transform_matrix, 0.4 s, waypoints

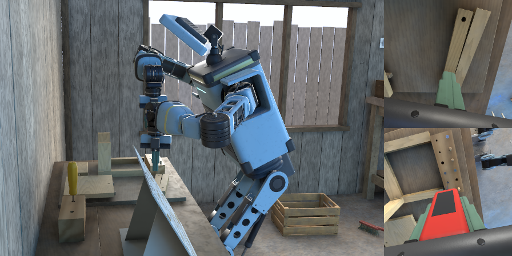R 380 77 1015, -1 0 -100, -100 2 1, 42. L 399 282 897, 3 12 -99, -97 24 0, 0. Base. Camera 644 1940 1405, -22 -95 -21, -98 22 2
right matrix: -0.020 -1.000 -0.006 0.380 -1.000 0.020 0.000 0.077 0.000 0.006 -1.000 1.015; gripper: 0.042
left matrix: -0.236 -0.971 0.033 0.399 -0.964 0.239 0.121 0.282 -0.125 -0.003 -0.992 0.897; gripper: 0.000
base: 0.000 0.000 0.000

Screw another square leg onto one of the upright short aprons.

right matrix: -0.020 -1.000 -0.009 0.380 -1.000 0.020 -0.007 0.077 0.007 0.008 -1.000 1.012; gripper: 0.030
left matrix: -0.237 -0.971 0.033 0.399 -0.964 0.240 0.114 0.280 -0.118 -0.005 -0.993 0.897
